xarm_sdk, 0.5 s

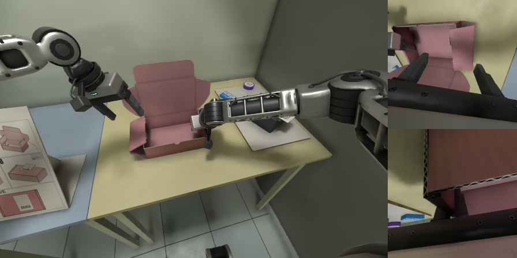R 563 -124 34, 59 4 -81, -6 100 1, 9. L 500 122 190, 11 -30 -95, 26 93 -26, 87. Base. Head -10 47. Camera 117 -14 502, 67 -12 -73, -18 -98 0
right.set_servo_cartesian([563.0, -123.7, 33.6, 179.5, 36.1, -176.6])
right.set_gripper_position(68)
left.set_servo_cartesian([500.4, 122.1, 190.4, -164.6, 10.5, 167.4])
left.set_gripper_position(673)
base.move(0.0, 0.0, 0.0)
head.move(-10.1, 47.0)

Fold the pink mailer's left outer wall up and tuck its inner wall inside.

right.set_servo_cartesian([597.2, -154.3, 27.6, 180.2, 35.9, -177.4])
right.set_gripper_position(47)
left.set_servo_cartesian([571.9, 91.4, 135.0, -156.3, 0.2, 182.0])
left.set_gripper_position(835)
base.move(-0.1, 0.0, 0.0)
head.move(-10.2, 47.0)
